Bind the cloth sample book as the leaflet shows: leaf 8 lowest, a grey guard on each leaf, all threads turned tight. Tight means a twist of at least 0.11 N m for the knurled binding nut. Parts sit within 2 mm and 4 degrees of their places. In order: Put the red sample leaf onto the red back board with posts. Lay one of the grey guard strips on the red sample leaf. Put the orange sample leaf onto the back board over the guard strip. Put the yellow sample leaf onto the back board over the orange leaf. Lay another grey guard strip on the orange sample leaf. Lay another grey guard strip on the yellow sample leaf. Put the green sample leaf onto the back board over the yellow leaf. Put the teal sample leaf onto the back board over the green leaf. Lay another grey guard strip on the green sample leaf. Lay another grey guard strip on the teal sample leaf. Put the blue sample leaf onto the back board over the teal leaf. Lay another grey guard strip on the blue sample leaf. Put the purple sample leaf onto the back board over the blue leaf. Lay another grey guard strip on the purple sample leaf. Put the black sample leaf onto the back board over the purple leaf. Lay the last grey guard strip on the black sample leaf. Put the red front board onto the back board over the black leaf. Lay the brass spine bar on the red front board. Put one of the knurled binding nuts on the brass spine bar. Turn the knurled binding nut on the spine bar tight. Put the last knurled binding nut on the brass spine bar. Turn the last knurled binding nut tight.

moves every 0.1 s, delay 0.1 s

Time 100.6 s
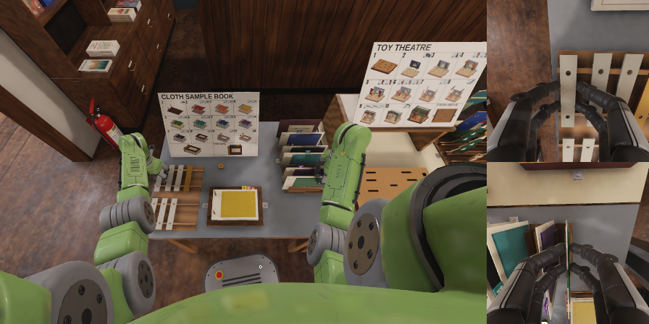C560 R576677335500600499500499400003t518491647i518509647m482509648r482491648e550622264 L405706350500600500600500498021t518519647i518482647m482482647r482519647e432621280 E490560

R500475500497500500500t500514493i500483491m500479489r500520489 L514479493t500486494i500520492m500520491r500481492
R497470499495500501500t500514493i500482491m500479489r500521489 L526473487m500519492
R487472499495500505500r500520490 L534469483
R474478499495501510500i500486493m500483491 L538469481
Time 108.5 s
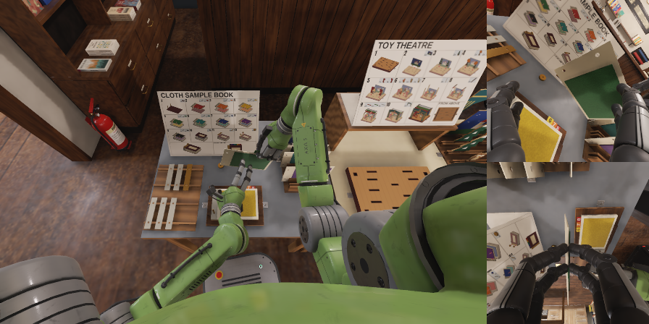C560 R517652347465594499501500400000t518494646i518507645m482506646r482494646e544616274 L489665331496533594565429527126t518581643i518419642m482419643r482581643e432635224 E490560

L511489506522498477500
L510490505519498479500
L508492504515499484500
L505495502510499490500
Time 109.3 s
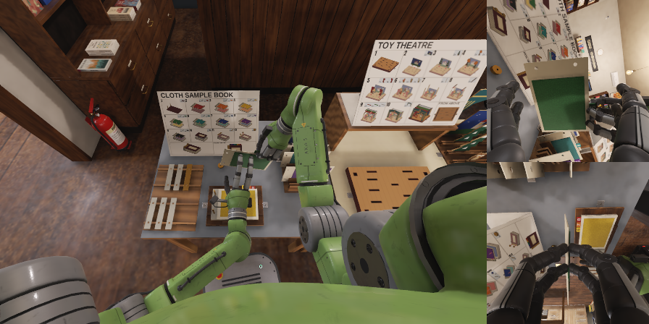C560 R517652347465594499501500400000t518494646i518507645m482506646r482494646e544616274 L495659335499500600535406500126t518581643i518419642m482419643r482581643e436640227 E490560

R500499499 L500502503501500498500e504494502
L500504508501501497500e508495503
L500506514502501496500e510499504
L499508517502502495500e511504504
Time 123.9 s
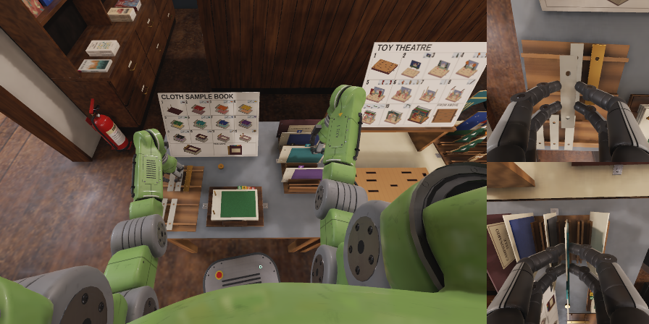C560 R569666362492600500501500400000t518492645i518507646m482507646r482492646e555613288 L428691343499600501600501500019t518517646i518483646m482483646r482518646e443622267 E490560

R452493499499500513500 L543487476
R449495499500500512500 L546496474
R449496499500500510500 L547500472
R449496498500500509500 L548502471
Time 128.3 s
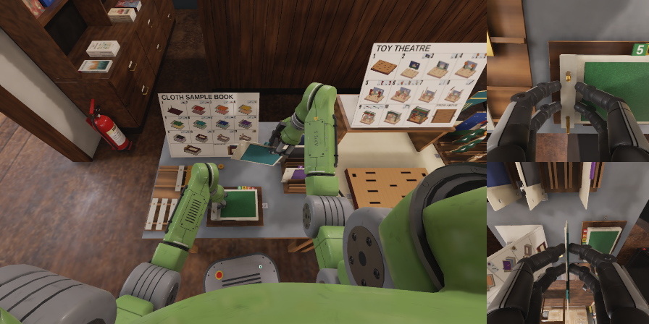C560 R529656355466594499501500400000t518492645i518507646m482507646r482492646e547616280 L470701318500600501600500498019t518517646i518483646m482483646r482518646e450628244 E490560

L500499499t500497499i500505499m500505499r500495499
Lt500501500i500499500m500499500r500501500
Lt500501500i500499500m500499500r500501500
L500499499t500502500i500498500m500499500r500502500
L500498499t500502500i500498500m500498500r500502500
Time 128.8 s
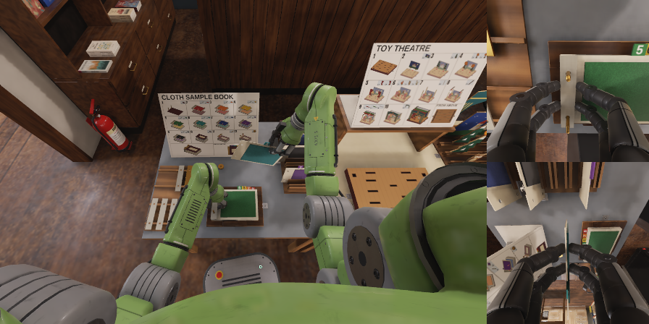C560 R529656355466594499501500400000t518492645i518507646m482507646r482492646e547616280 L470701318500600501600500498023t518519646i518481647m482481647r482520646e450627244 E490560

L500496499t500505500i500494500m500494500r500506500
R497499497 L500490499t500511500i500489500m500488500r500511500
R493498494 L500484500t500515500i500485500m500484500r500515500
R483497487 L501477500502498500500t500518500i500482500m500482500r500518500
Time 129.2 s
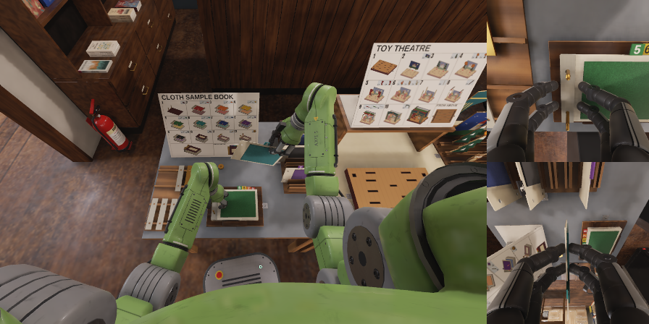C560 R529656354466594499501500400000t518492645i518507646m482507646r482492646e547616279 L470698318500600501600500498039t518528646i518473647m482473647r482527647e450626243 E490560

R475496482 L502473500505496501500t500518500i500481500m500481500r500519500
R474496482 L506475501512492502500t500518500i500481500m500481500r500519500
R480497485 L509480503518487503500t500517500i500481500m500481500r500519500
R489498491 L512483505523484503500t500517500i500482500m500482500r500518500
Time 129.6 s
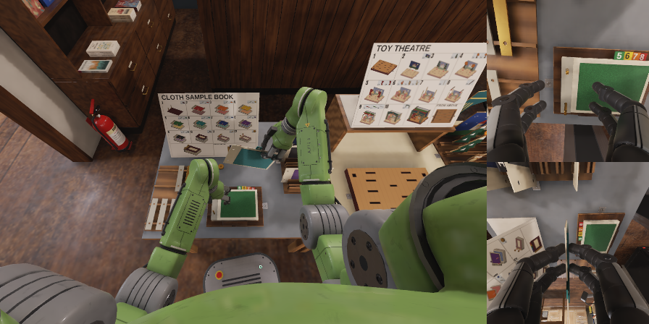C560 R520655348466594500501500400000t518492645i518507646m482507646r482492646e545618274 L472688319497599512600502506084t518551647i518451647m482451647r482550647e449626237 E490560

R496499497 L513485506525483503500t500517500i500482500m500482500r500518500
L514486506526484500500t500515499i500482498m500482498r500518498
L514486506526486497500t500515496i500483495m500483495r500517495
L513486506526487494500r500510496
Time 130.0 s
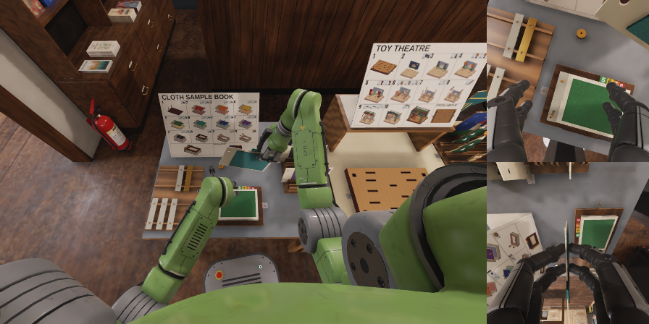C560 R518655347466594499501500400000t518492645i518507646m482507646r482492646e544618274 L477682323489589544596497530126t518572646i518427646m482427646r482573646e443628229 E490560

L512486506527488492500t500505498
L512486506527489489500t500503499
L512487506526490487500
L512487506525492485500
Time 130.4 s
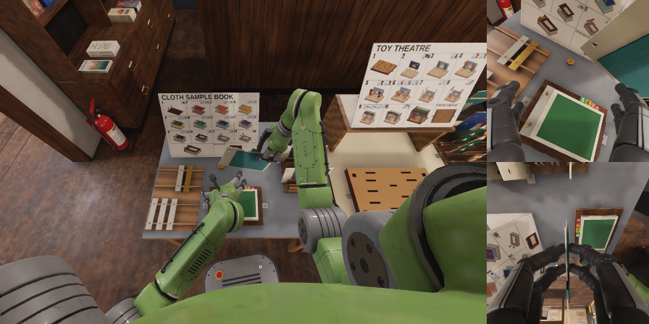C560 R518655347466594499501500400000t518492645i518507646m482507646r482492646e544618274 L482675327489569572588472540126t518580643i518419643m482419643r482580643e437631224 E490560

L512488506525493483500
L511488506524494481500
L511488506524494480500
L511488506523496479500
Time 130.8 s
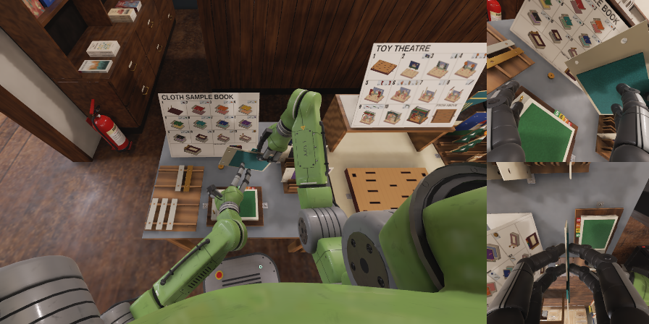C560 R518655347466594499501500400000t518492645i518507646m482507646r482492646e544618274 L487669330495543590573440533126t518581643i518419643m482419642r482581643e433634223 E490560

L511489506522497479500
L510489506521498478500
L510489506521498478500
L508492505517499482500
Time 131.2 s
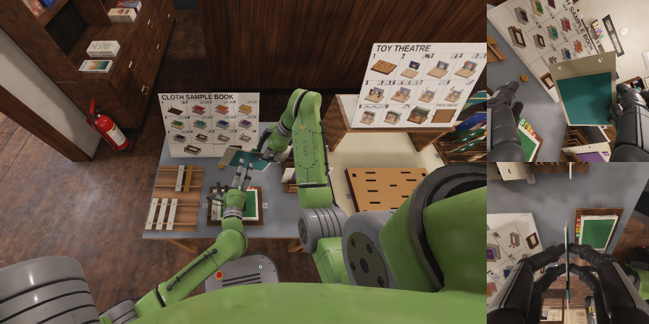C560 R518655347466594499501500400000t518492645i518507646m482507646r482492646e544618274 L492664334499515599549414513126t518581643i518419643m482419642r482581643e434638225 E490560

L506494503513499487500
L503496501507499493500
hold
hold
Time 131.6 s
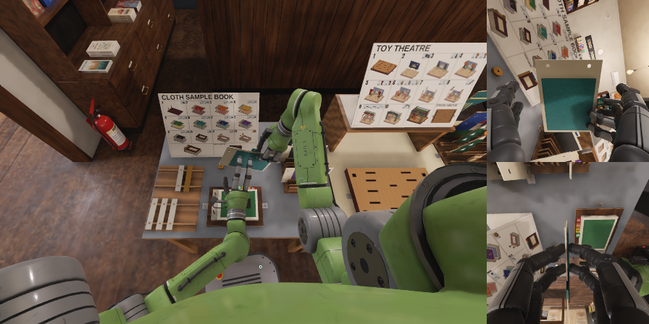C560 R518655347466594499501500400000t518492645i518507646m482507646r482492646e544618274 L494661335499500600535406500126t518581643i518419643m482419642r482581643e436640227 E490560

hold
L500499505500500499500
L500499511
L500499519
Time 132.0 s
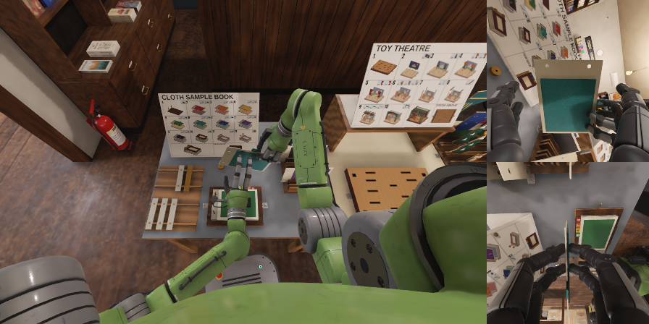C560 R518655347466594499501500400000t518492645i518507646m482507646r482492646e544618274 L494661337499500600534406500126t518581643i518419643m482419642r482581643e437640228 E490560

L500499523
L500499521499500499500
L500499515
L500499507
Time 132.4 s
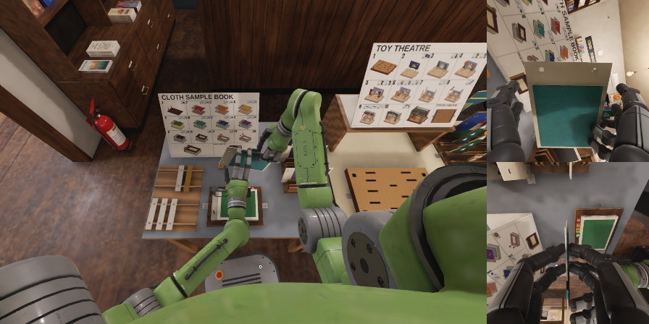C560 R518655347466594499501500400000t518492645i518507646m482507646r482492646e544618274 L494661346499501600533406501126t518581643i518419643m482419642r482581643e442641230 E490560

hold
hold
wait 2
L501500499
hold
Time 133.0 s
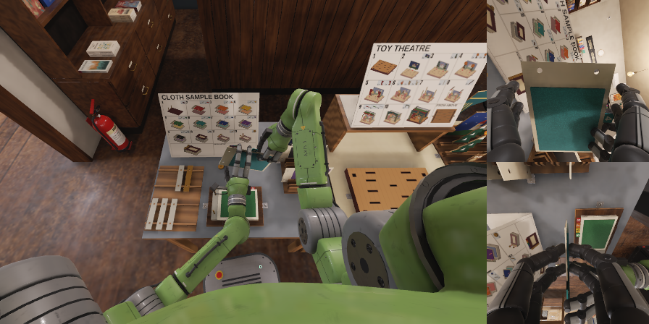C560 R518655347466594499501500400000t518492645i518507646m482507646r482492646e544618274 L494661347499501600533406501126t518581643i518419643m482419642r482581643e442641231 E490560

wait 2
Lt500492504i500505503m500505503r500495503
Lt500487504i500511504m500510504r500489504
Li500512504m500511504r500488504
Lt500499500i500502501m500502501r500498501
